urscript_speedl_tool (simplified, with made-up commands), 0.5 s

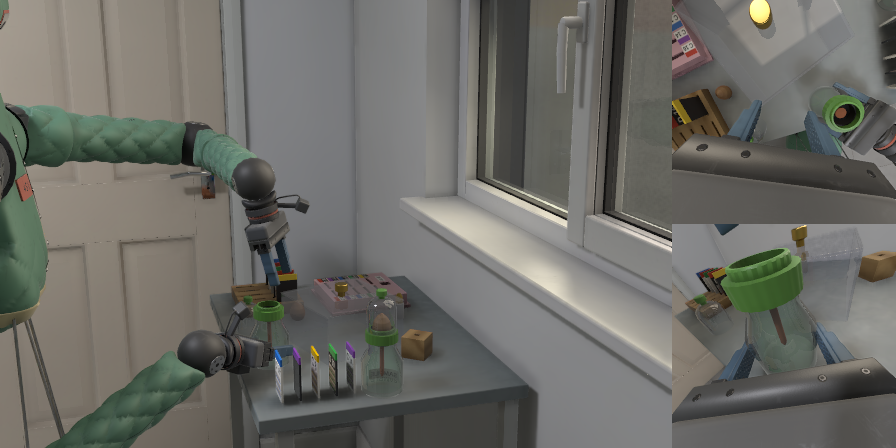R -145 672 1655, 53 26 80, 83 0 -55, 78. L -127 547 1749, 22 97 2, -30 9 -95, 61. Base. Camera 709, 0 25 97, 100 2 0

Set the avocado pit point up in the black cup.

right: speedl(in_tool([0.000, 0.000, 0.000, 0.00, 0.00, 0.00]), a=5)
right: rq_move(93)
left: speedl(in_tool([-0.018, -0.118, 0.021, 0.18, 0.24, -0.64]), a=5)
left: rq_move(131)
set_base([0.000, 0.000, 0.000])
